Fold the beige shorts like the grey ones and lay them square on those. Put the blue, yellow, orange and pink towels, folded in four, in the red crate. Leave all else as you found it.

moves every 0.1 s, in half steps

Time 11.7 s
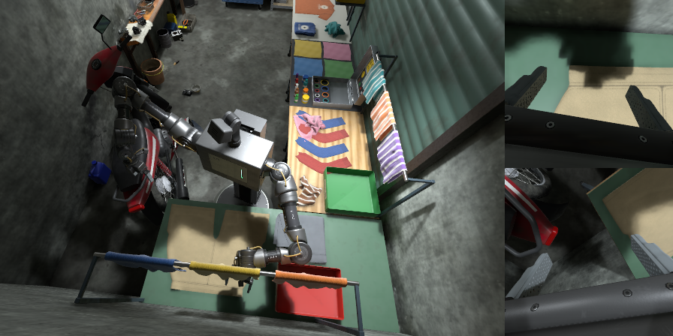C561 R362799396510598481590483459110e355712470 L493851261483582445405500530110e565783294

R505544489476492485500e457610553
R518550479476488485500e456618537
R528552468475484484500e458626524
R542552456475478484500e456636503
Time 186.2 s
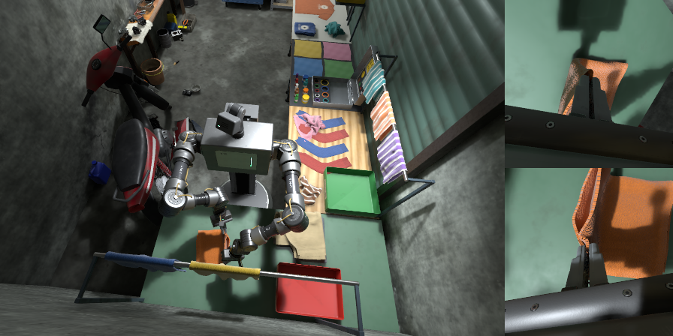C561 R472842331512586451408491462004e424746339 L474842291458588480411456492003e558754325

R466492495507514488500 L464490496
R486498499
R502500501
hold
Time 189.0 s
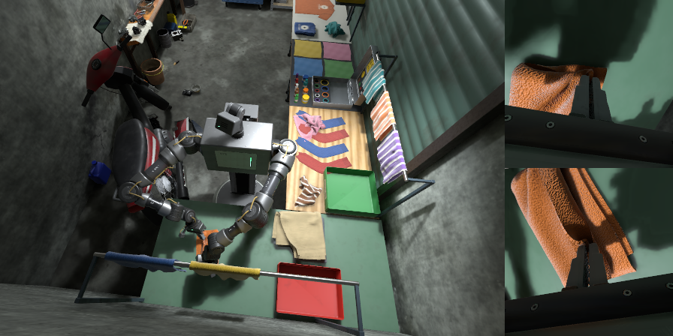C561 R440862327531587461413542524003e362774363 L442862288464591479407463495003e515773335

hold
hold
hold
hold
hold
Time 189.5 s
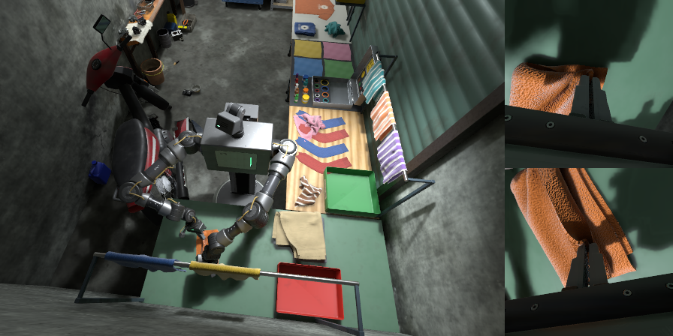C561 R440862327531587460413542525003e362774363 L443862288464591479407463495003e515773335

R506498499 L504500498
L504500498
hold
hold
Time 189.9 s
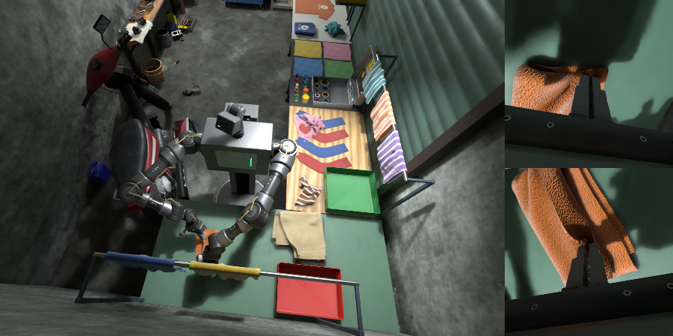C561 R441862327531587461413542525003e363774363 L443862288464591479407463495003e515773335

R497502500 L497502500
R493504500 L493504500
R488506499 L488506499
R486506499500500500510 L487504498501500498510
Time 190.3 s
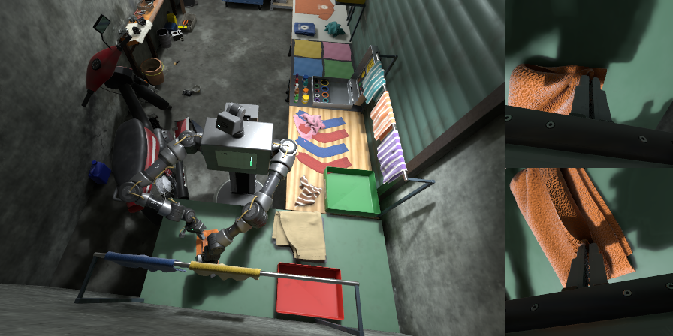C561 R440862327531587461413542525003e362774364 L442862288464591479407463495003e513774336

R487504498500500500506 L488504499501500498507
R491502499500500500508 L490502500500500500510
R494498498 L493500500
R496498499500500500513 L494498498500500500510
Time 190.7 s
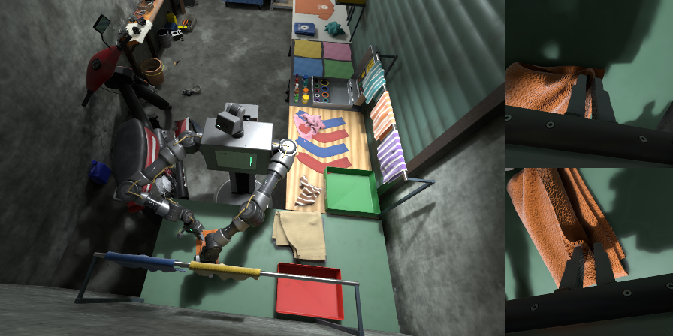C561 R437863326531587460413542525015e360775365 L440863287465591480407463495010e510775337

R493498500 L493498500
R490498500500500500503 L491498499500500500503
R488492499 L488494499
R488486499500500500503 L487488498499500502503
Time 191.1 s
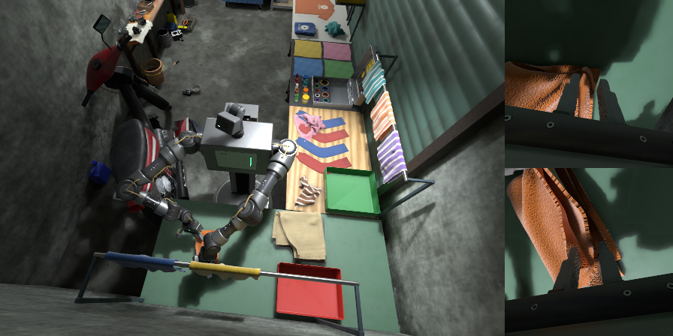C561 R436862326531587461413542525025e359774367 L438862287465591480407463495026e508776339

R488482499 L487480498
R491476499 L491474499
R496464499 L496464499
R500454500500500500504 L500456500500500500504
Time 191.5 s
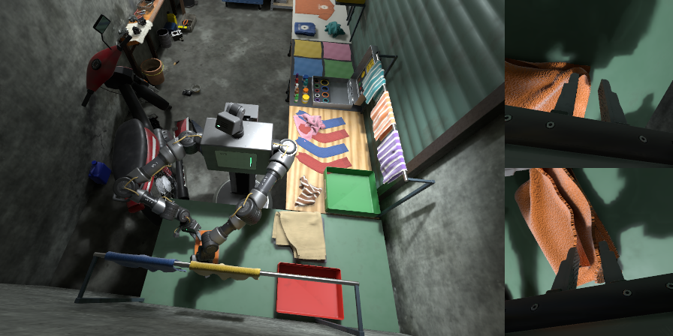C561 R434857326531587460413542525028e357770368 L436857287464591479407463495029e507772339

R504456501 L504454501
R504464501 L504464501
R503478500 L502478501
R500492500
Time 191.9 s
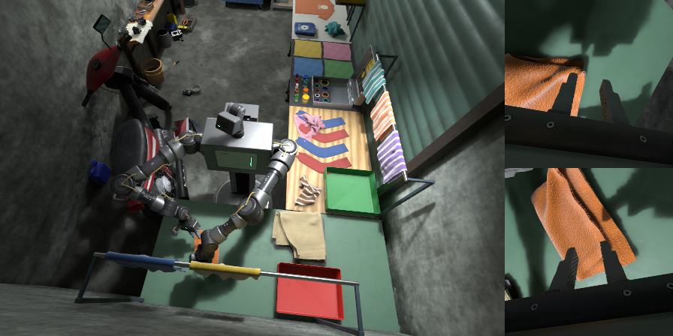C561 R434850326531586460413542524032e357765368 L436850287464591479407463495033e509767338

hold
hold
hold
R496498499500502497500 L502500507503494500500
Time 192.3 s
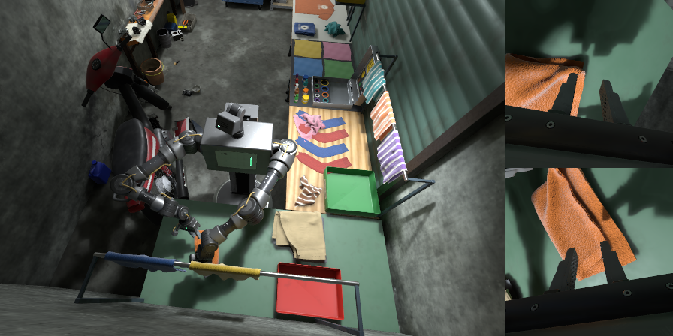C561 R434849326531587460413542525032e357765368 L436849287464591479407463495033e509767337

R488494496500504497500 L504502515504486501505
R479490495498506496500 L504502525507476500500
R473486493498508493500 L504502532509468501509
R470486493497510490500 L505502538510464503500
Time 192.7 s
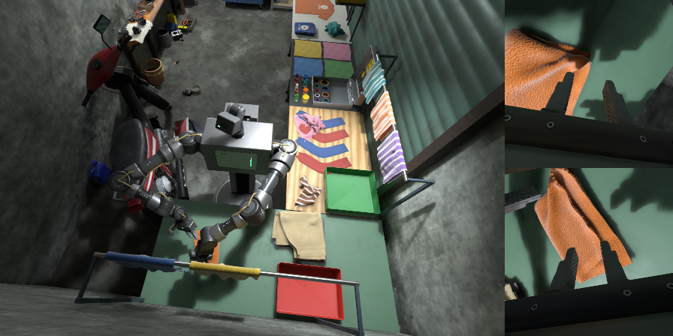C561 R430848325532585458415545528032e353765372 L437850291467592478410463479042e511766336

R469486495496510492503e471496536 L506504539510464503504
R470486493498508493500 L507504537510466503500
R471486492498508493500 L506504536512466504504
R471486492498508493500 L506506536512464504500
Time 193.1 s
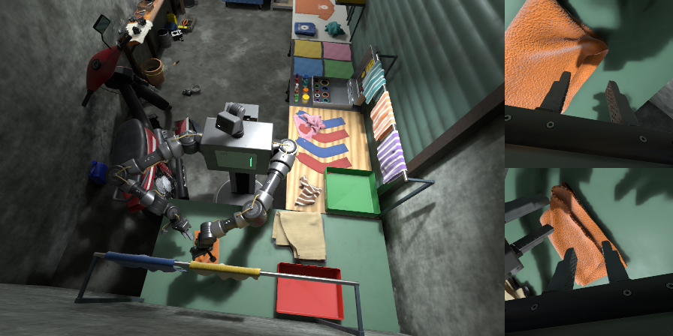C561 R424845323534582455420551532035e348765380 L438851299470593478419463454049e514767335

R470486493496510492500 L506506536512466501504
R469486492496510492500 L506504539512466501500
R470486493499510492500 L505502538510466503504
R470486493499508492500 L506504536510464503500
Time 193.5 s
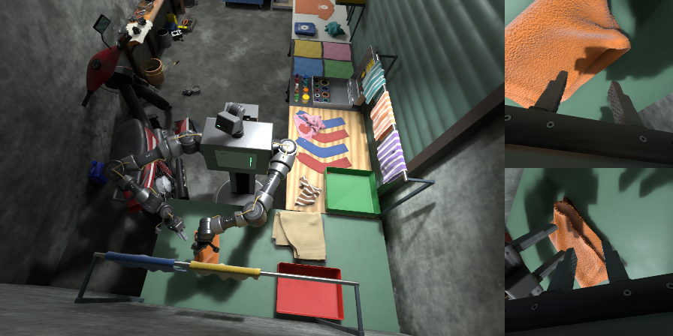C561 R418842322535580451425556536035e343765387 L439852307474594478434466433057e514769335

R471486492496508492500 L507506537510464503503
R470486493496508492500 L506504539513464502500
R470486493498510493503 L506504539513466502504
R469486492498510493500 L505504538510466503500e496506502
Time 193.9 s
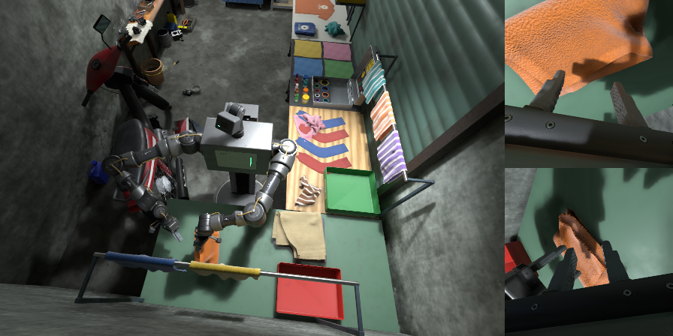C561 R411839320536577447431560540035e340766394 L440852315478595480454472416064e514772335

R470486493498510493500 L506504539510466503504
R470486493498508493500 L506504536510466503500
R469486492496508492500 L506504539512464501504
R469486492496508492500 L505504538512464501500e491506506
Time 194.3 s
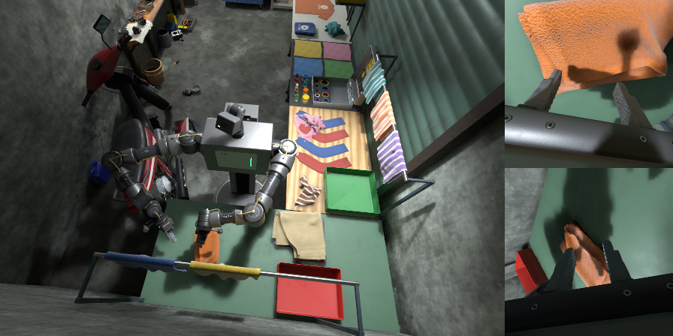C561 R405836319537573443437565542038e337766401 L442853323481597482477478405072e513774336

R470486493498510493500 L505504538510466503504e496494502
R470486493499510492500 L506504539510466503500e493490502
R471486492498510493500 L507504537510466503500e490490503
R478488494498506493500 L505502531510472503500e497496500
